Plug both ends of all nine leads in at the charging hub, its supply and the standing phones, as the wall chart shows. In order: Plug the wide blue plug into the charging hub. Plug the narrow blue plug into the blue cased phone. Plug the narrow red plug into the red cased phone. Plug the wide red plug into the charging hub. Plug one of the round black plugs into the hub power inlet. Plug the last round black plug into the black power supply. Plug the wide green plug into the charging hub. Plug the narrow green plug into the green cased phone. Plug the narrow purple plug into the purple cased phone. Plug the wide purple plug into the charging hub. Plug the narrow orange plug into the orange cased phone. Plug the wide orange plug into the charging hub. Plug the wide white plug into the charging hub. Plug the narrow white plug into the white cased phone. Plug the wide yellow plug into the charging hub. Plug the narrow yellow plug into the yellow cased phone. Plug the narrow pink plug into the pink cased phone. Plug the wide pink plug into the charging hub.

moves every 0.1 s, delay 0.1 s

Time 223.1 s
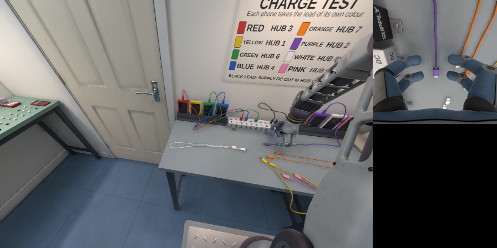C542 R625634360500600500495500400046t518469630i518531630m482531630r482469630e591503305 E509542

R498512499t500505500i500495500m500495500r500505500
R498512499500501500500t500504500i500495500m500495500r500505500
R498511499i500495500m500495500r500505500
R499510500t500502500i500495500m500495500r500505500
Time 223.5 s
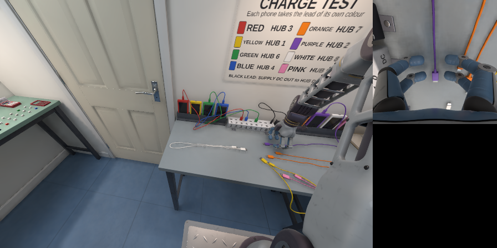C542 R624639359500600500494500400034t518475630i518525630m482525630r482475630e591505307 E509542

R499509500t500502500i500495500m500495500r500505500
R500509500t500503500i500495500m500495500r500505500
R500507499t500504500i500495500m500496500r500505500
R500504500t500504500i500495500m500495500r500505500
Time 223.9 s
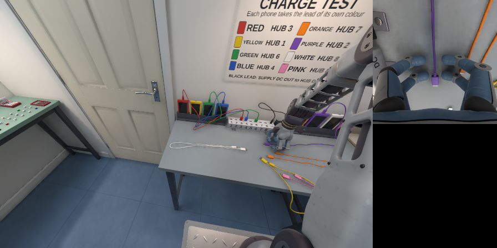C542 R624643359500600500493500400026t518477630i518519630m482520630r482481630e592507309 E509542

R500503500t500504500i500496500r500504500
Rt500504501i500496501m500496501r500504501
Rt500504501i500496501m500496501r500504501
Rt500504501i500496501m500496501r500504501
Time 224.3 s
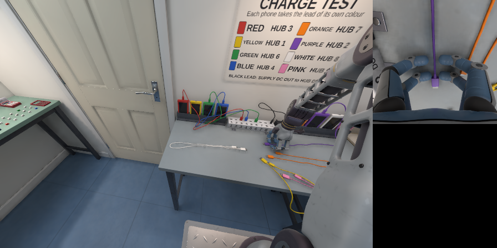C542 R624643360500600500493500400016t518482630i518514630m482515630r482486630e592508309 E509542

Rt500504500i500495500m500495500r500505500
Rt500504500i500495500m500495500r500505500
Rt500504500i500495500m500495500r500505500
Rt500504501i500496501m500496501r500504501
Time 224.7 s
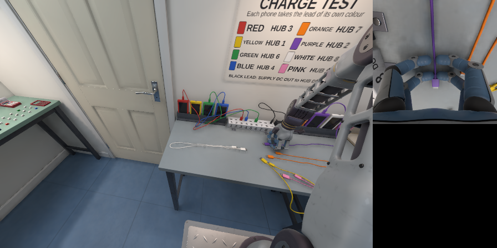C542 R624643360500600500493500400006t518487630i518509630m482510630r482491630e592507309 E509542

Rt500504500i500496500m500501500r500499500
Rt500504500i500495500m500501500
Rt500505500i500495500
hold
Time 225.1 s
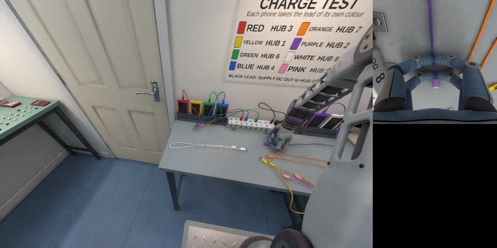C542 R624643360500600500493500400000t518491631i518506631m482510630r482491630e592507309 E509542

Rt500503498i500494497m500495498r500506498
Rt500509493i500486490m500486492r500514492
Rt500512491i500481486m500481488r500519488
Rt500510494i500485490m500486492r500514492
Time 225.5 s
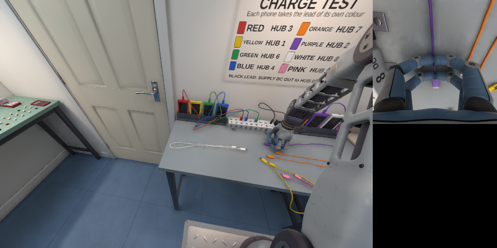C542 R624643360500600500493500400000t518491631i518506631m482508630r482492630e592507309 E509542

Rt500507496i500489494m500491495r500510495
Rt500504497i500493496m500495497r500505497
R498496500501500500500t500504498i500494497m500496498r500504498
R497486502504498498500
